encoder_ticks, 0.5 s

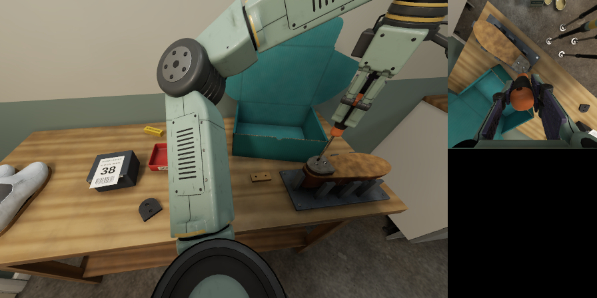R joints -11 119 57 94 56 115 39, 509 -290 310, 2 -3 -100, -66 75 -3, 33. Torso joints 618. Base. Head -4 46. Camera 236 -6 499, 69 -5 -72, -7 -100 0
1922,3401,2694,3119,2691,3358,2488,33,618,0,0,2048,2004,2572

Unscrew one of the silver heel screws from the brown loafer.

1923,3397,2688,3124,2692,3363,3227,23,619,0,0,2048,2002,2571
